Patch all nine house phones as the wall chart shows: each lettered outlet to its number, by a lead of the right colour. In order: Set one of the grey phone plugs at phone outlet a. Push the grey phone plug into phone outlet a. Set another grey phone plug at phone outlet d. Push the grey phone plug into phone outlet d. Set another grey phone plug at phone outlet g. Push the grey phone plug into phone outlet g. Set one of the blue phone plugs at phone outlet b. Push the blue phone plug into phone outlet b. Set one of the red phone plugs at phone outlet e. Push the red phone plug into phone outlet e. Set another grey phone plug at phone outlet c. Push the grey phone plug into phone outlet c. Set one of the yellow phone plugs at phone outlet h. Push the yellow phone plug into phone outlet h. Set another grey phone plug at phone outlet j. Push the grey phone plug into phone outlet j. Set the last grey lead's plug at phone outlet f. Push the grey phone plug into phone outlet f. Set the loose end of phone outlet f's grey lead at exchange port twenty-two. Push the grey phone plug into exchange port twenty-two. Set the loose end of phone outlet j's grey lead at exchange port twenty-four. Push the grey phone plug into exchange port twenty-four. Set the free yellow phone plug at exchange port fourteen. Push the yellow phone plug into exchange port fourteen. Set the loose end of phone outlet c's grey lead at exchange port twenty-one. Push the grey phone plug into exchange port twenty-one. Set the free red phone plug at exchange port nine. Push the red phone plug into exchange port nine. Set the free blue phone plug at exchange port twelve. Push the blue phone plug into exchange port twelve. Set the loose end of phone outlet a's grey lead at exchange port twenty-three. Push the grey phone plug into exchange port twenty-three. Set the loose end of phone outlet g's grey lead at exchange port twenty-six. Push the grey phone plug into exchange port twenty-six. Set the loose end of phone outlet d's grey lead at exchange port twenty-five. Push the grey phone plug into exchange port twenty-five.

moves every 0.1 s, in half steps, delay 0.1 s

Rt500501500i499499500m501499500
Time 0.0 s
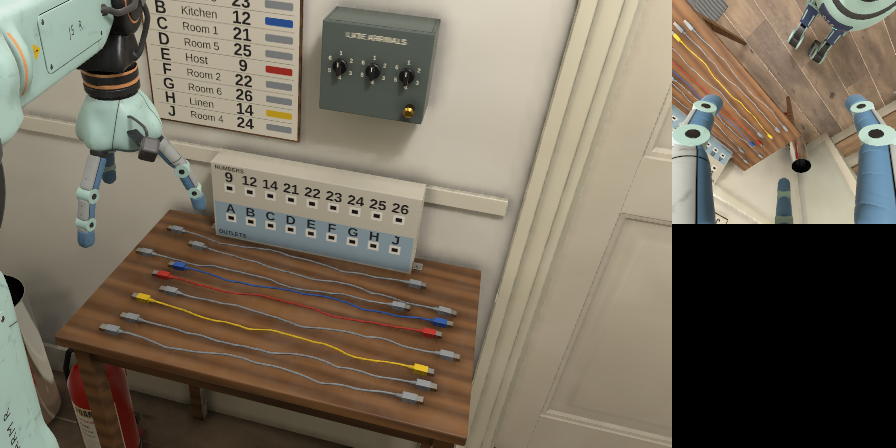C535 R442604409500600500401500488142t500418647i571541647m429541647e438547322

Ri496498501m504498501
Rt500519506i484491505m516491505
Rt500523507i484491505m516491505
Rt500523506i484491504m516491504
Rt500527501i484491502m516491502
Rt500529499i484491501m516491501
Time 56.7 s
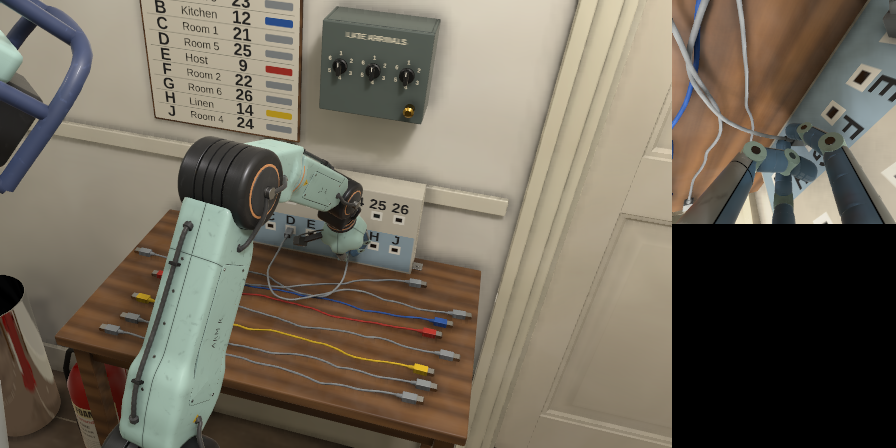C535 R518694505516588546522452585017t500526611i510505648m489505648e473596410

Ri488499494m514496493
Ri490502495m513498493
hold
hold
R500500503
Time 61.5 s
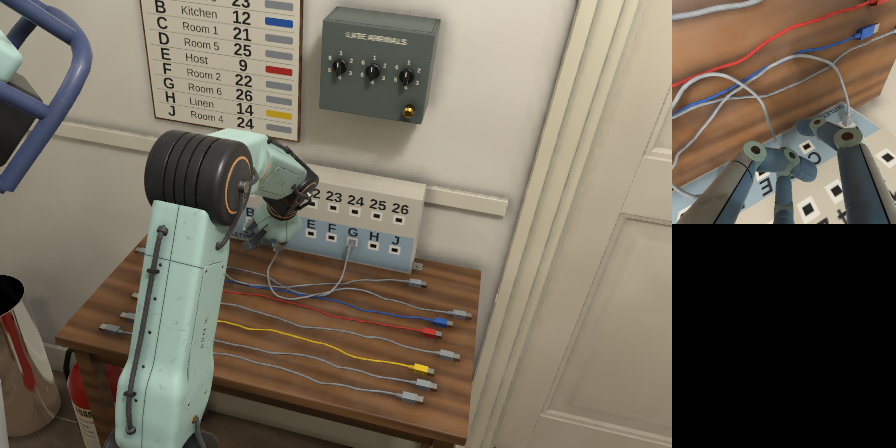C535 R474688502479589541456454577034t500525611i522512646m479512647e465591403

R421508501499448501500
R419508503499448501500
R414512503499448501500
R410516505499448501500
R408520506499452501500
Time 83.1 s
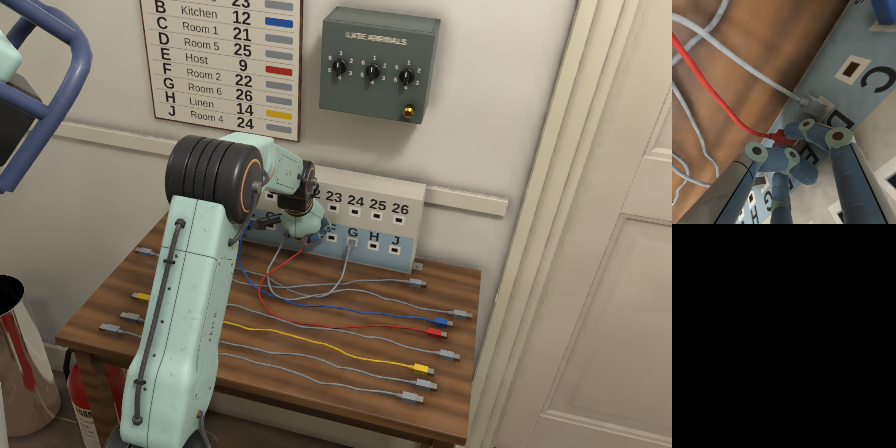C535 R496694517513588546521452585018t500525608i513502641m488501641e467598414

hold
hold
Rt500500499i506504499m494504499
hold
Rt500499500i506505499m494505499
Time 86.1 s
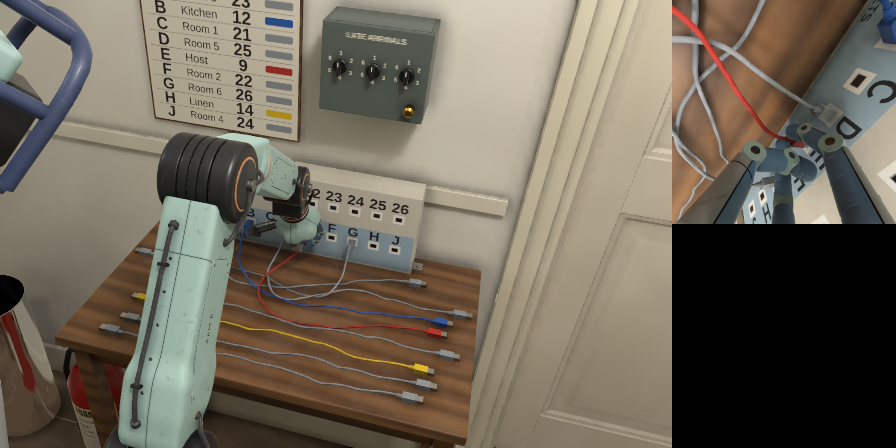C535 R494694512513588546521452585015t500525611i510505648m490504647e466595411

Ri490497495m510501496
Ri491498495m510502495
hold
hold
R504500501
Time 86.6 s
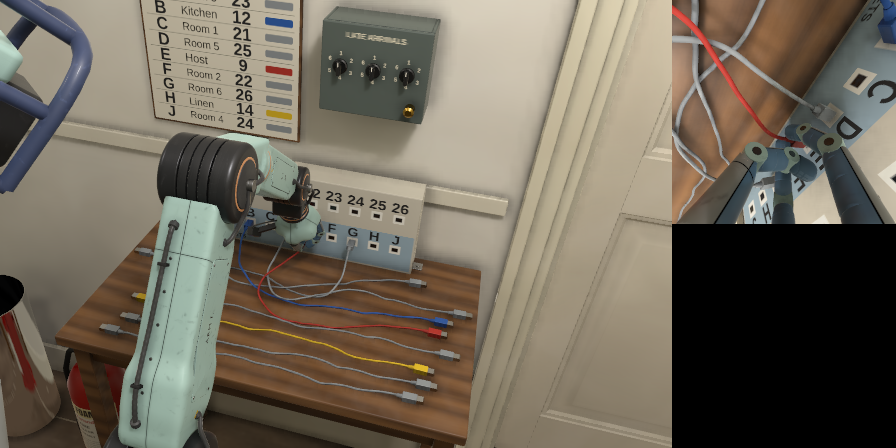C535 R494694512513588546521452585014t500525611i509505647m491504647e466595411

R507500504
R506500508
R505500512
R504500514t500500499i499503500m500503501
R504498514t500500501i498508500m500507502
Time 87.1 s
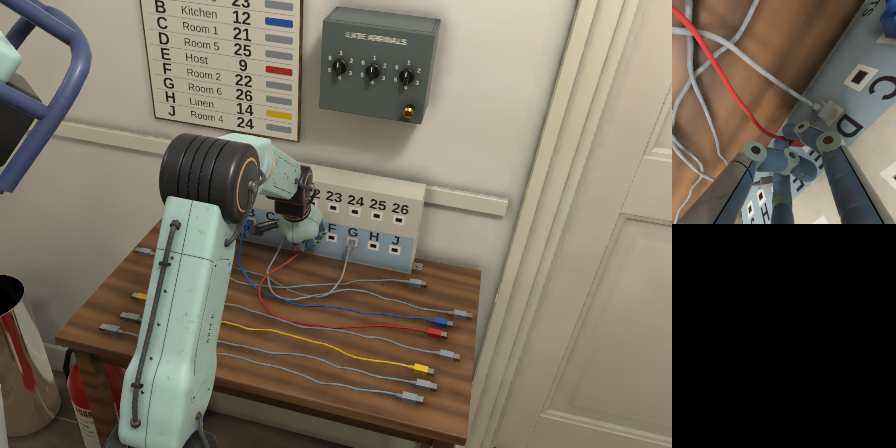C535 R495694513513588546521452585013t500525611i510501646m491501645e466596412

R505498512t500500499i497512501m501513503
R505496512t500500497i498513502m500514504
R501498514i499513503m499515504
R496502513t500500497i498513502m499515503
R499504513
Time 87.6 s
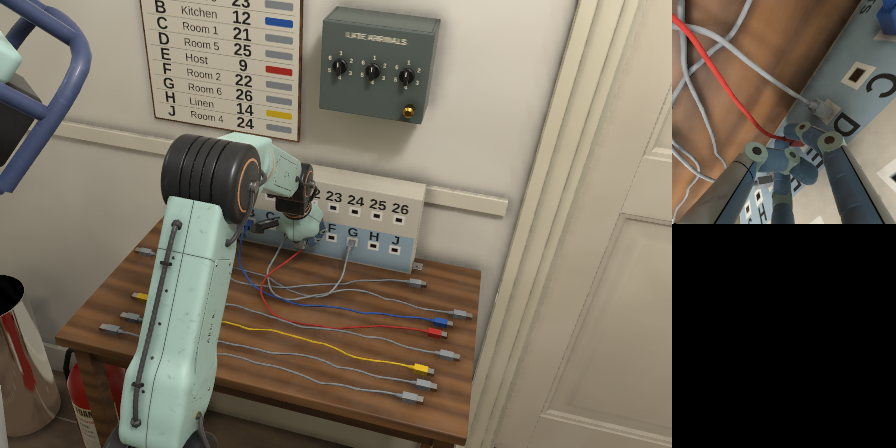C535 R495694514513588545522453585014t500525608i510503646m490502647e467596412

R503504511
R503502506
R501500501
hold
R502498507
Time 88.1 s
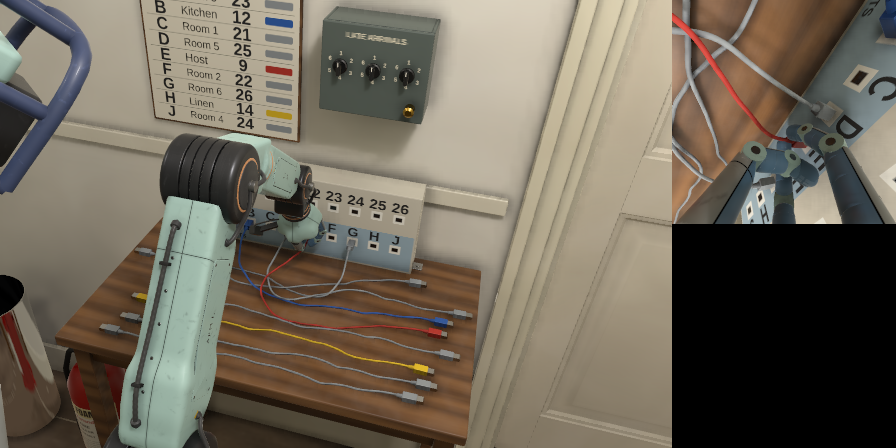C535 R495694513513588546521453585016t500526607i509507647m490506648e466596412

R502498507
hold
Ri507504500m493504500
hold
Ri507504499m493504499
Ri506505499m494504499
Rt500500501i507504500m493504500
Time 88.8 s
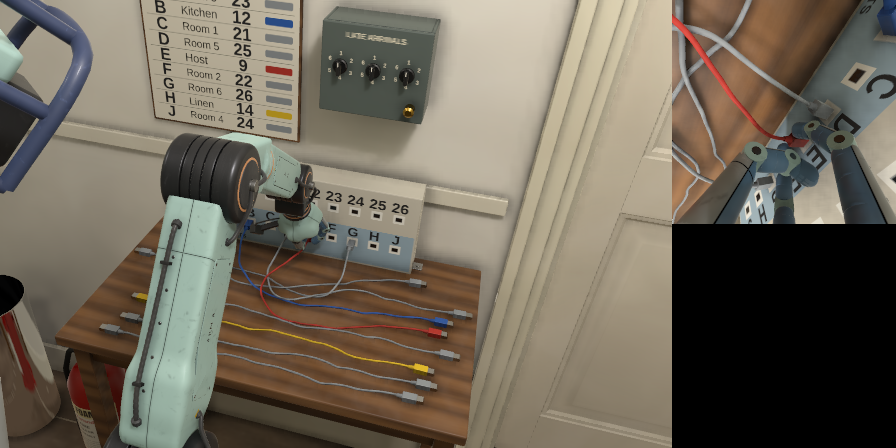C535 R495694514513588546521452585027t500526607i516510647m483510647e466596412

Rt500500502i505502501m496502500
Rt500500502
Rt500500502
Rt500500503i500499500
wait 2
R485482489500496500500
R468464479500492500500
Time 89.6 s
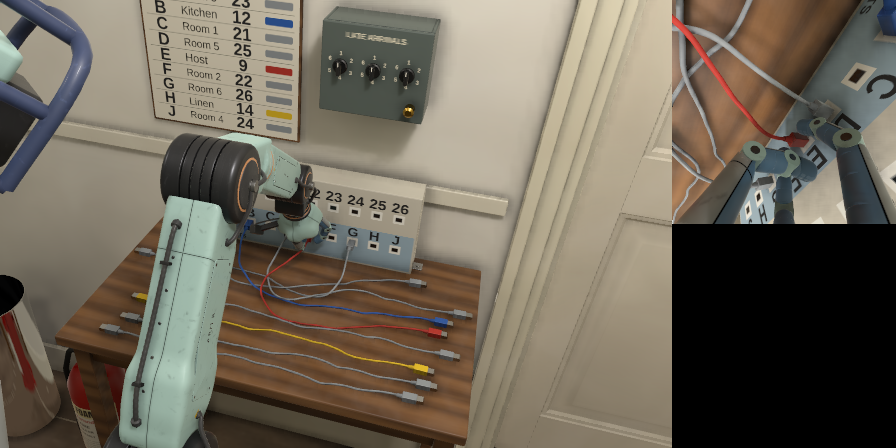C535 R495694514513588546521452585034t500526611i522512647m478513647e466596412

R450460469500478500500
R439470464499462501500
R436484461499454501500
R439496464499450501500
R440502468499450501500
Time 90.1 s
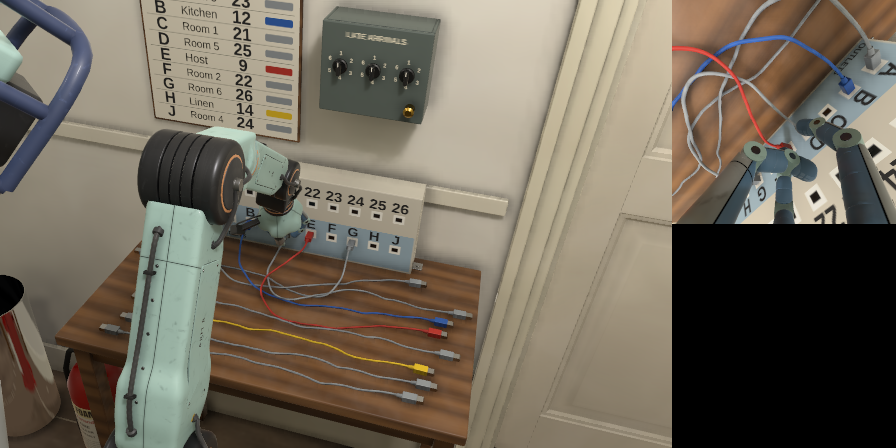C535 R481686506501588548499452588034t500526611i522512647m478513647e463590401

R443506470499450501500
R445508472499448501500
R446508473499450501500
R446506476499450501500
R446506476499450501500
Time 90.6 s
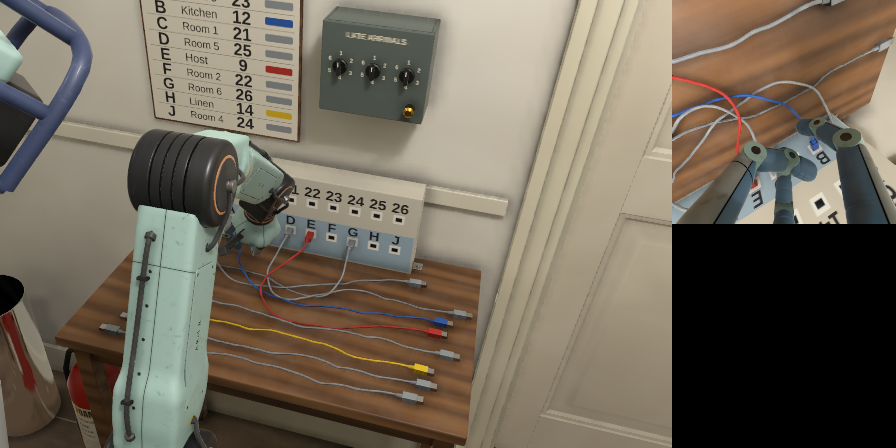C535 R465687497480588543459453578034t500526612i522512647m478513647e462588398

R446508476497450500500
R445510475497450500500
R441510476499450501500
R438512476499450501500
R432518477499452501500
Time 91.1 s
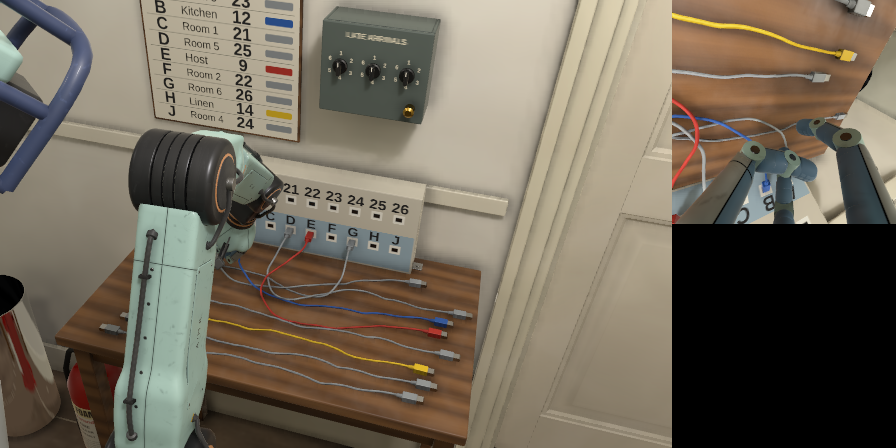C535 R449690490463589527428454551034t500526612i522512647m478513647e461589400

R431524478500456500500
R438524479500466500500
R448524483499478501500
R471514490499490501500
R490504496
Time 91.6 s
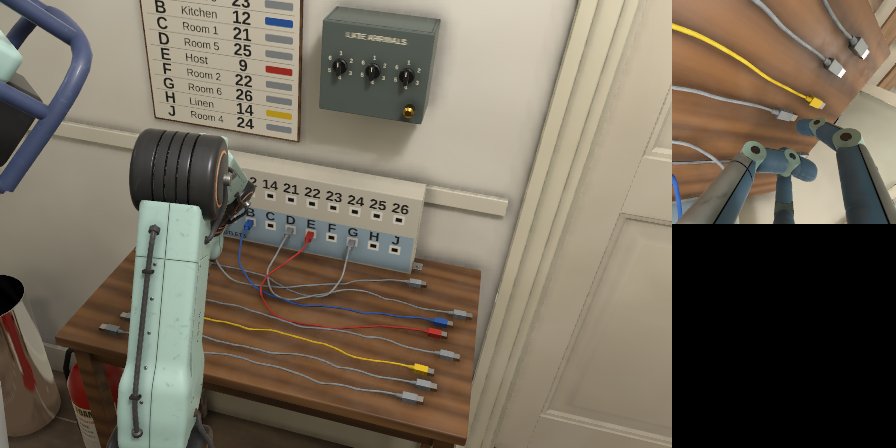C535 R431696484456589512414454523034t500526611i522512647m478513647e459591405

hold
hold
R500526503
R499550504500500497500
R497552503
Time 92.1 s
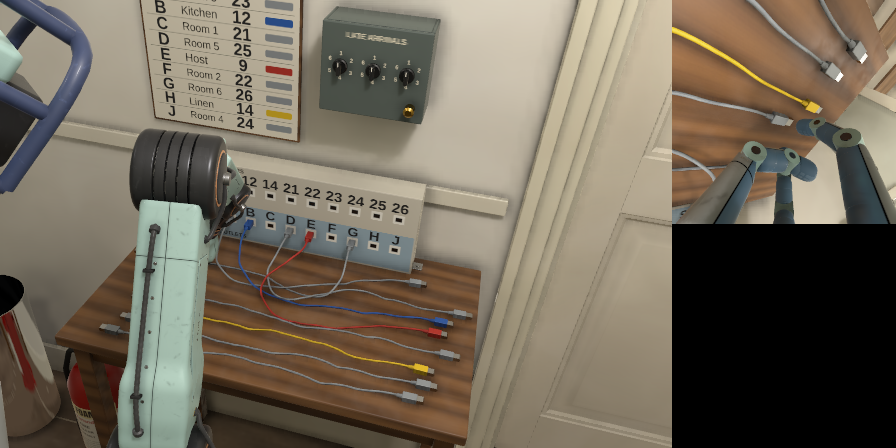C535 R430698484455589511414454522034t500526611i522512647m478513647e459592406

R497542500
R500524500
hold
hold
hold
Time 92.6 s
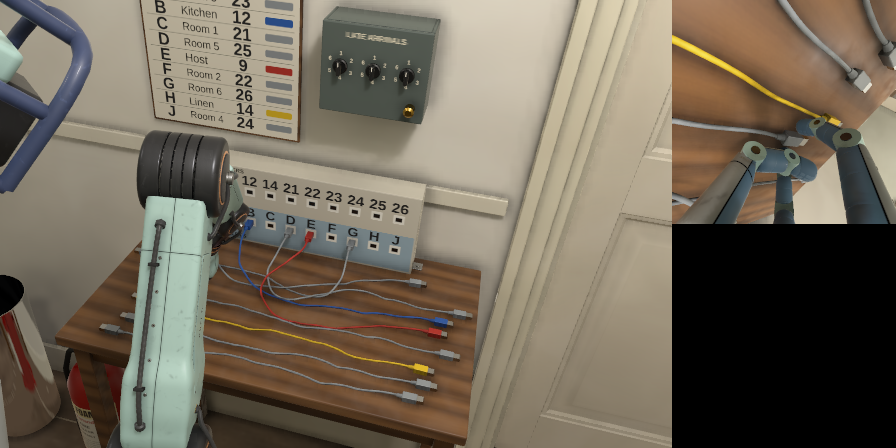C535 R430707484456589511414455522034t500526612i522512647m478513647e458595412

Ri492496500m508495500
Ri487493495m513492495
Ri486492493m514492493
Ri487492493m513492493
Ri486494492m514494492
Ri485496492m515496492
